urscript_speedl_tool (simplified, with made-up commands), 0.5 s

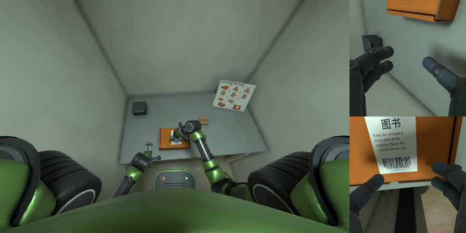R 34 830 282, 0 100 1, 100 0 5, 66, tips 0 -43 145, 12 41 147, -12 41 146. L -169 811 211, -3 67 74, 3 74 -67, 41, tips 0 30 146, 12 -28 147, -12 -28 147. Base. Head 0 60. Camera 1744, 0 87 50, 100 0 0

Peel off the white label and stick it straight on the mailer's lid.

right: speedl(in_tool([-0.041, 0.224, -0.084, 0.00, 0.00, 0.00]), a=5)
right: rq_move(95)
right: set_thumb([0.000, 0.000, 0.000])
right: set_index([0.000, 0.000, 0.000])
right: set_middle([0.000, 0.000, 0.000])
left: speedl(in_tool([0.000, 0.000, 0.000, 0.00, 0.00, 0.00]), a=5)
left: rq_move(94)
left: set_thumb([0.000, 0.016, 0.000])
left: set_index([0.000, -0.017, 0.000])
left: set_middle([0.000, -0.015, 0.000])
set_base([0.000, 0.000, 0.000])
set_head([0.00, 0.00])
